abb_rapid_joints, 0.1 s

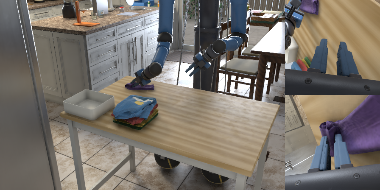R joints -14 6 73 -47 -104 26, 410 -298 811, -19 -77 -61, 15 59 -80, 13. L joints -7 -22 122 41 -81 24, 338 37 909, 20 -68 -71, -20 68 -71, 22. Torso joints 734. Base. Camera 1888 572 1505, -80 -44 -41, -47 88 -3
T_ROB_R: MoveAbsJ [-13.6,6.5,72.9,-46.8,-104.3,26.0], vmax, fine, tool0;
T_ROB_R: g_MoveTo 13.0;
T_ROB_L: MoveAbsJ [-7.3,-22.4,122.4,40.9,-80.9,24.1], vmax, fine, tool0;
T_ROB_L: g_MoveTo 21.6;
Set_torso [733.9];
Set_base [0.0,0.0,0.0];

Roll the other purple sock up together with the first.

T_ROB_R: MoveAbsJ [-13.4,6.1,73.6,-47.0,-104.5,25.5], vmax, fine, tool0;
T_ROB_R: g_MoveTo 16.0;
Set_base [0.0,0.1,0.0];
